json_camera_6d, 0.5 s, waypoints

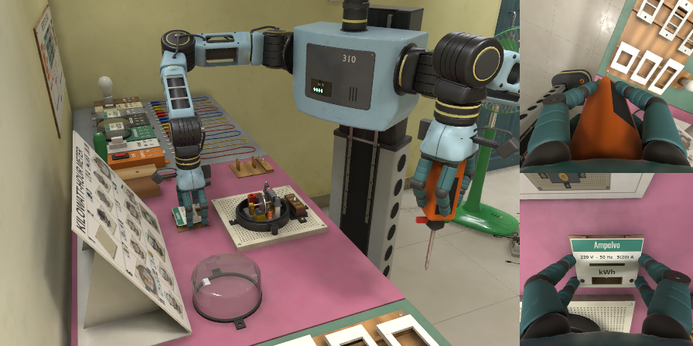R -171 100 1126, 1 89 45, -35 -42 84, 82, tips 19 -48 131, 19 50 131, -19 50 131, -19 -48 132. L 284 42 697, 1 90 45, -72 32 -62, 19, tips 19 17 130, 19 -18 130, -19 -17 130, -19 17 130. Base. Camera 612, -1 -89 -45
{"right": {"position": [-0.171, 0.100, 1.126], "rotation": [-0.937, 0.168, -0.307, -0.349, -0.416, 0.840], "gripper": 0.082, "thumb": [0.019, -0.048, 0.131], "index": [0.019, 0.050, 0.131], "middle": [-0.019, 0.050, 0.131], "ring": [-0.019, -0.048, 0.132]}, "left": {"position": [0.284, 0.042, 0.697], "rotation": [0.693, 0.314, -0.649, -0.721, 0.316, -0.617], "gripper": 0.019, "thumb": [0.019, 0.017, 0.130], "index": [0.019, -0.018, 0.130], "middle": [-0.019, -0.017, 0.130], "ring": [-0.019, 0.017, 0.130]}, "base": [0.000, 0.000, 0.000]}

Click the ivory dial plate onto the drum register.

{"right": {"position": [-0.122, 0.046, 1.099], "rotation": [-0.937, 0.168, -0.307, -0.349, -0.416, 0.840], "gripper": 0.067, "thumb": [0.019, -0.033, 0.131], "index": [0.019, 0.029, 0.131], "middle": [-0.019, 0.030, 0.131], "ring": [-0.019, -0.030, 0.132]}, "left": {"position": [0.284, 0.041, 0.697], "rotation": [0.693, 0.314, -0.649, -0.721, 0.315, -0.617], "gripper": 0.005, "thumb": [0.017, -0.010, 0.116], "index": [0.021, 0.025, 0.098], "middle": [-0.017, 0.026, 0.098], "ring": [-0.017, -0.026, 0.099]}, "base": [0.000, 0.000, 0.000]}
